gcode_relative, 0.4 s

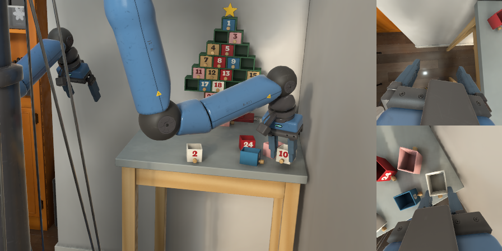R 399 -538 806, 30 -7 -95, -23 -97 0, 40. L 549 149 863, 50 -5 -87, -9 -100 0, 94. Base. Camera -852 -652 1259, 91 28 -30, 30 -95 4

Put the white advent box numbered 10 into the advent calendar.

T1 G91 G1 X51.4 Y27.1 Z56.0 A0.3 B2.6 C3.6 S34.4
